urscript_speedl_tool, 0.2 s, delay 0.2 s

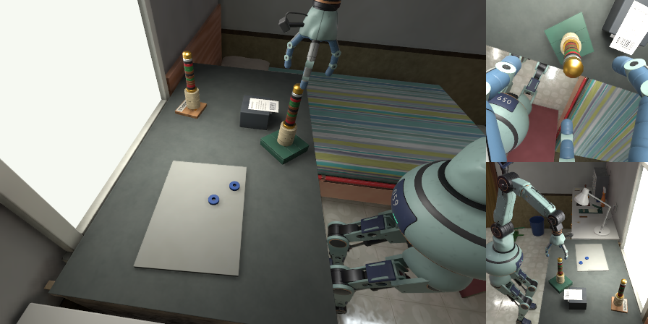R 189 281 593, -1 100 0, 30 1 95, 115, tips 0 -66 147, 56 33 147, -57 33 147. Base. Camera 573, 4 74 67, 100 -5 0

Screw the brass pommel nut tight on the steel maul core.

speedl(in_tool([-0.142, -0.050, -0.093, 0.00, 0.00, 0.00]), a=5)
rq_move(44)
set_thumb([0.000, 0.000, 0.000])
set_index([0.000, 0.000, 0.000])
set_middle([0.000, 0.000, 0.000])
set_base([0.000, 0.000, 0.00])
